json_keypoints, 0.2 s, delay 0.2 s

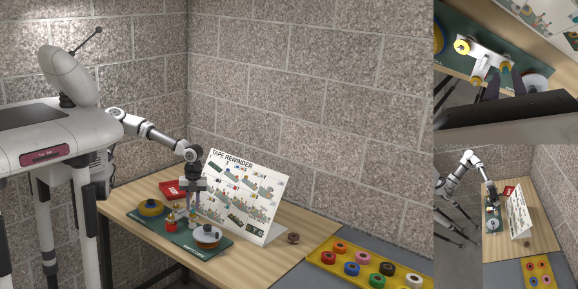R 618 -105 117, -7 -7 -99, 69 -73 1, 26. Base. Camera -472 -1221 996, 69 63 -36, 68 -73 3
{"arm": {"points": [626.3, -96.3, 236.6, 602.6, -88.7, 117.0, 633.9, -121.9, 117.4]}, "base": [0.0, 0.0, 0.000]}

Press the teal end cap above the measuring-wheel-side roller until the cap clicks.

{"arm": {"points": [617.7, -103.9, 244.0, 602.0, -88.9, 123.8, 633.2, -122.0, 124.2]}}
